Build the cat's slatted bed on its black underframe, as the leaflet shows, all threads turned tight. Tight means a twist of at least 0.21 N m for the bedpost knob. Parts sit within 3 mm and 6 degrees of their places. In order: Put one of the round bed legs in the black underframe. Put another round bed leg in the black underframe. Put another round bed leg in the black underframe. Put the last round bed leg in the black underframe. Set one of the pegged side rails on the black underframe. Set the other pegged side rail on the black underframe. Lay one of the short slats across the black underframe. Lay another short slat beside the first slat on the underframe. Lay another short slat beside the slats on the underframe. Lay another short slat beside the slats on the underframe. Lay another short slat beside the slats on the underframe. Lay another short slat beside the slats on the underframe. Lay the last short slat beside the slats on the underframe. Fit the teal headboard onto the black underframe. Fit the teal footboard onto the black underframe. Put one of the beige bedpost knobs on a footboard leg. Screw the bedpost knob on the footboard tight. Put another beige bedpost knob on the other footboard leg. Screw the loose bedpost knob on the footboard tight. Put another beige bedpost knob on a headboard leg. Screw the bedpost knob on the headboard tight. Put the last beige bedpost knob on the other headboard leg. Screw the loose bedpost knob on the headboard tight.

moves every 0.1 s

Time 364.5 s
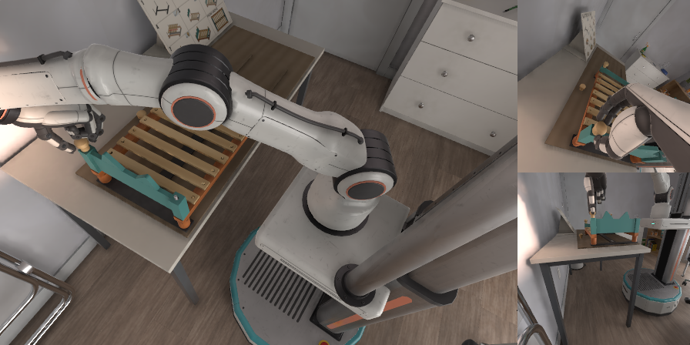C558 R399658368501600500562500579033t518539676i534592678m509593677r486558586l469558577e484580336

R501497500500477501500t503500500i500502500r500498504l501497505
R501498500500468501500r500499504
R502498499500461501500t502504500i500496500m500496500r500501506l501499506
R502498499501458501500i500496500
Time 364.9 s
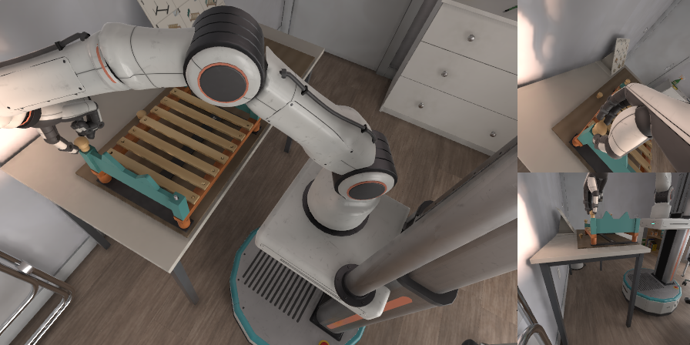C558 R399658368501600499517500599030t521541676i534591678m509592678r486556593l470555583e495564334

R502498499501460501500m500496500
R502498499500468501500t500498500i500496500m500496500
R502498500500479501500m500501500
R501498500500489501500t500499500i499501500m499500500
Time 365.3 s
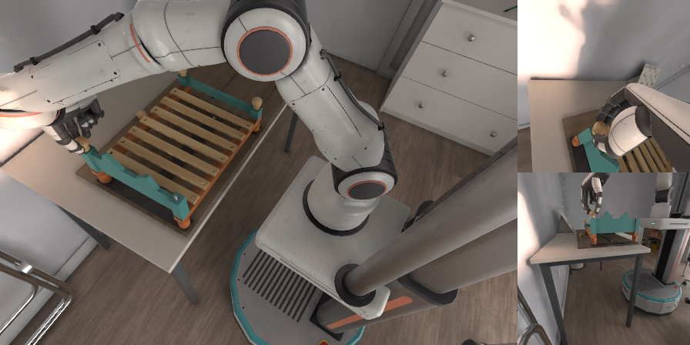C558 R399658368501600500475500597029t522539676i534588678m509590678r486557594l470556585e507553335

R501499499500498501500t501511498i499497499m500496498r500500498l500500498
R501499500500502501500t502523494i498491497m500489496r500500496l500500496
R502498500500506501500t502526492i498488496m500487495r500500496l501501496
R501498500500513500500t502523493r500500496l501501496
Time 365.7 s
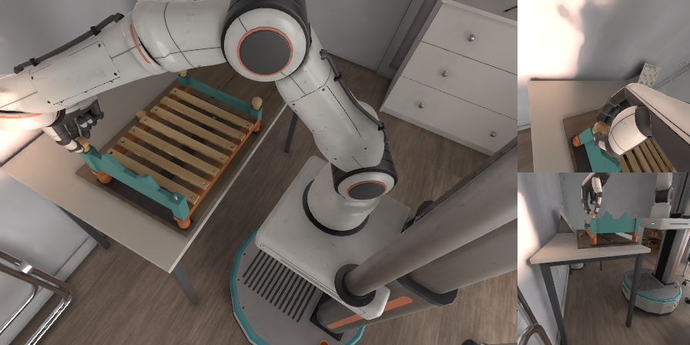C558 R399658368500600500481500598023t521544676i534588677m509589677r486557590l470556581e507553334

R501498501500520500500t502519495i499491497m499489496r500500496l501501497
R502498501500525500500r500500496l501501497
R502498501500528500500t505519495r500501496l500501497
R501498501500529499500t507522493i498491497m499488495r500501496l500501497
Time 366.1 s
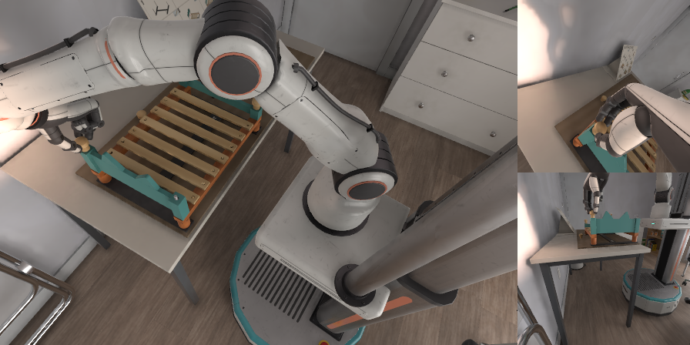C558 R399658368500600500519500598023t518544676i534587677m509588677r486558585l470558577e498560334

R501498501500529499500t508525492i497489497m499487495r499501496l500501497
R502499501499529500500t509528490i497488496m499485494r499501496l500501497
R502499501499527500500l500501497
R502499501499524499500r500502498l500501498
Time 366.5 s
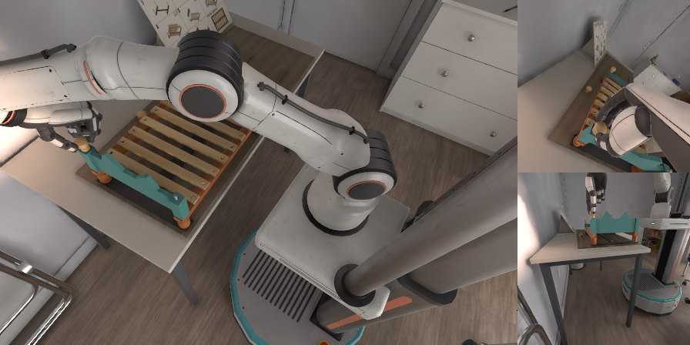C558 R399658368500600500557500582022t517545675i534586677m508588677r486558581l469559573e488574335

R502499501499518499500t510528491
R503499500500509500500
R503499500500503500500t513528490r499502499
hold
